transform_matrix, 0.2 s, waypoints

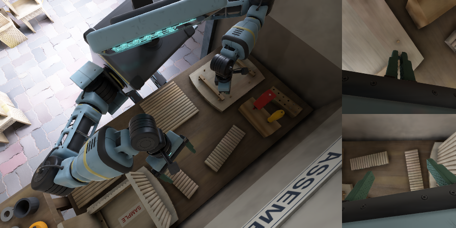R 503 -265 295, 53 3 -85, 2 -100 -3, 110. L 449 167 92, 30 15 -94, 47 -88 1, 7. Base. Camera 527 -288 880, -26 22 -94, 76 65 -6
right matrix: 0.849 0.016 0.528 0.503 -0.002 -0.999 0.034 -0.265 0.529 -0.029 -0.848 0.295; gripper: 0.110
left matrix: 0.826 0.474 0.305 0.449 0.450 -0.880 0.151 0.167 0.340 0.012 -0.940 0.092; gripper: 0.007
base: 0.000 0.000 0.000

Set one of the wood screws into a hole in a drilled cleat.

right matrix: 0.849 0.016 0.528 0.503 -0.001 -0.999 0.033 -0.265 0.528 -0.029 -0.848 0.295
left matrix: 0.826 0.475 0.305 0.445 0.449 -0.880 0.153 0.165 0.341 0.011 -0.940 0.091; gripper: 0.000
